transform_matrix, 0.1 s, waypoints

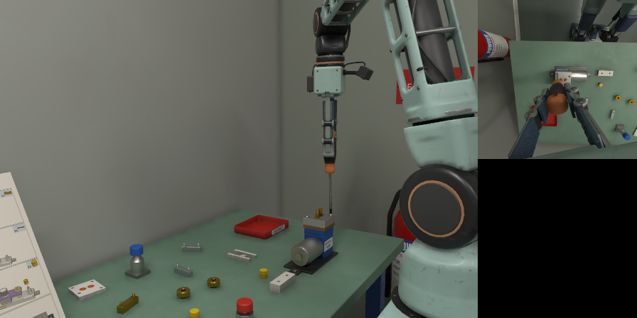R 352 -312 266, 0 -1 -100, -29 96 -1, 30. Base. Camera -69 605 402, 59 -79 -16, -80 -60 -2
matrix: -0.957 -0.291 -0.004 0.352 -0.291 0.957 -0.008 -0.312 0.007 -0.006 -1.000 0.266; gripper: 0.030
base: 0.000 0.000 0.000

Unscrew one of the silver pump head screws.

matrix: -0.834 -0.552 0.000 0.352 -0.552 0.834 -0.006 -0.310 0.004 -0.005 -1.000 0.264; gripper: 0.021
base: 0.000 0.001 -0.001
